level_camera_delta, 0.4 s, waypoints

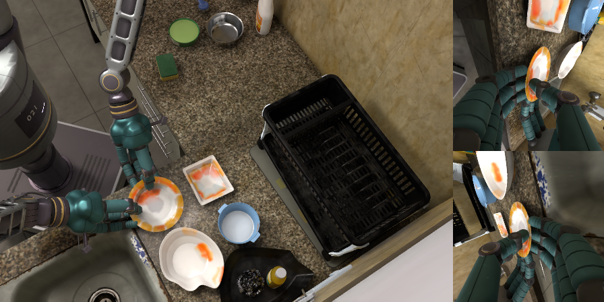R -227 1409 382, 72 67 20, -67 74 -9, 0, tips 0 -13 231, 37 12 234, 0 12 234, -37 8 233. L -188 1403 484, 23 72 -65, 45 -68 -58, 3, tips 0 16 232, 37 -14 234, 0 -15 235, -37 -15 234. Camera 1459, 5 92 39, 100 -5 0

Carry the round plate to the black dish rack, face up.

R497493506500499500500t500525487i500487495m500485494r500488495 L496490506500499500497t500489496i500505500m500506498r500505500
